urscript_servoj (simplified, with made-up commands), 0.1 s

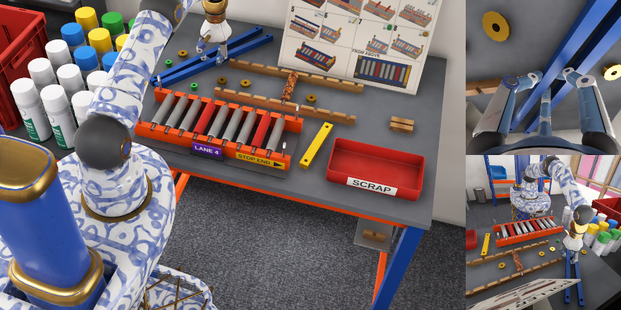R joints -4 66 -5 51 5 64 -56, 686 19 19, -1 0 -100, 57 82 0, 25, tips 0 -9 146, 20 18 148, -20 18 148. Torso joints 539. Base. Camera -529 -518 1077, 61 25 -75, 36 -93 -1
servoj([-0.0658, 1.1536, -0.0864, 0.8839, 0.0914, 1.1140, -0.9758])
rq_move(209)
set_thumb([0.000, -0.009, 0.146])
set_index([0.020, 0.018, 0.148])
set_middle([-0.020, 0.018, 0.148])
set_torso([0.539])
set_base([0.000, 0.000, 0.0000])

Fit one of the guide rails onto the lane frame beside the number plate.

servoj([-0.0658, 1.1094, -0.0868, 0.8931, 0.0871, 1.1497, -0.9745])
rq_move(215)
set_thumb([0.000, 0.027, 0.115])
set_index([0.006, -0.014, 0.135])
set_middle([-0.006, -0.014, 0.135])
set_base([0.000, 0.000, -0.0001])
